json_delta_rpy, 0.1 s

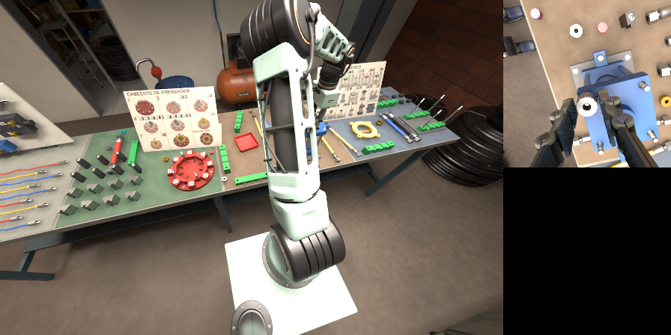R 468 -281 209, -1 0 -100, 100 -1 -1, 30. Base. Camera -10 116 701, 56 -15 -82, -26 -97 0

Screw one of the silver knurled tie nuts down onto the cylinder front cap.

{"arm": {"rotation": {"roll": -0.1, "pitch": 0.1, "yaw": 12.6}}}
